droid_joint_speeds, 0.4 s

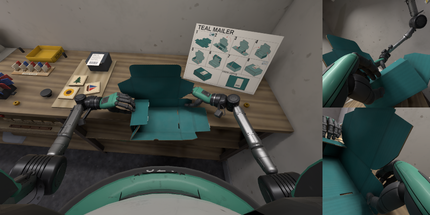R joints 7 20 -6 81 92 -56 -67, 483 -132 900, 17 58 -80, 61 58 55, 32, tips 21 29 122, 21 78 125, 4 75 125, -13 72 122, -27 74 110. L joints 20 19 -5 58 108 -99 -104, 413 138 927, -4 -80 -60, 4 60 -80, 23, tips 15 -28 124, 21 -65 126, 4 -67 126, -13 -66 122, -27 -67 110. Torso joints 390. Base. Head -1 55. Camera 76 -1 1438, 57 -1 -82, -2 -100 0

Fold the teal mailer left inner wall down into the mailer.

[0.00, 0.17, 0.15, 0.07, 0.11, -0.16, 0.07, 0.09, -0.008, -0.059, 0.003, 0.000, 0.044, 0.001, 0.000, 0.048, 0.000, 0.000, 0.052, 0.000, 0.000, 0.045, -0.009, 0.00, 0.00, 0.00, 0.00, 0.00, 0.00, 0.00, 0.91, 0.000, 0.000, 0.000, 0.000, 0.000, 0.000, 0.000, 0.000, 0.000, 0.000, 0.000, 0.000, 0.000, 0.000, 0.000, 0.000, 0.000, 0.000, 0.000, 0.00, 0.00]
